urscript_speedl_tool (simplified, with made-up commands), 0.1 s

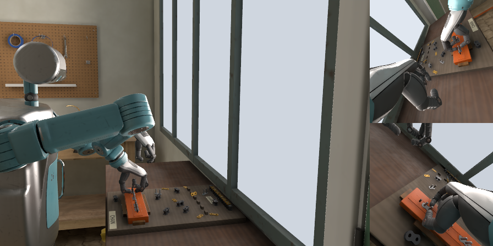R -178 410 1126, -6 100 7, 95 4 32, 6, tips 17 30 106, 19 57 107, 7 44 64. L -159 343 1307, 0 100 0, -75 0 66, 15, tips 17 -25 106, 17 -68 108, 6 -43 74. Base. Camera 445, 0 13 99, 100 -1 0

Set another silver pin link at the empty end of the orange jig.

right: speedl(in_tool([0.000, 0.000, 0.000, 0.00, 0.00, 0.00]), a=5)
right: rq_move(200)
right: set_thumb([0.000, 0.014, 0.000])
right: set_index([-0.002, 0.020, -0.011])
right: set_middle([0.000, -0.004, 0.010])
left: speedl(in_tool([0.000, 0.000, 0.000, 0.00, 0.00, 0.00]), a=5)
left: rq_move(214)
left: set_thumb([0.000, 0.000, 0.000])
left: set_index([0.000, 0.000, 0.000])
left: set_middle([0.000, 0.000, 0.000])
set_base([0.000, 0.000, 0.00])
